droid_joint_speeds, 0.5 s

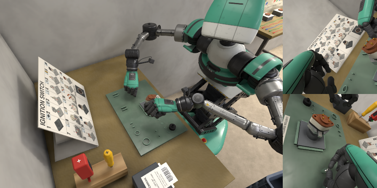R joints 94 55 -74 104 91 -62 -15, 564 -135 39, 2 -4 -100, 50 87 -2, 0, tips 18 35 106, 19 54 108, 7 44 66, -10 41 59, -21 40 54. L joints 98 59 -85 125 20 -43 57, 599 72 108, 60 -14 -79, -63 53 -57, 3, tips 18 -34 107, 18 -60 108, 6 -43 74, -10 -40 66, -21 -39 60. Torso joints 129. Base. Camera 851 440 745, -34 -58 -74, -87 50 0

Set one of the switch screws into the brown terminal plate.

[0.05, -0.01, 0.05, -0.01, 0.04, -0.08, 0.02, 1.00, 0.000, 0.000, 0.000, 0.000, 0.000, 0.000, 0.000, 0.000, 0.000, 0.000, 0.000, 0.000, 0.000, 0.000, 0.000, 0.00, 0.00, 0.00, 0.00, 0.00, 0.00, 0.00, 0.97, 0.000, 0.000, 0.000, 0.000, 0.000, 0.000, 0.000, 0.000, 0.000, 0.000, 0.000, 0.000, 0.000, 0.000, 0.000, 0.000, 0.000, 0.000, 0.000]
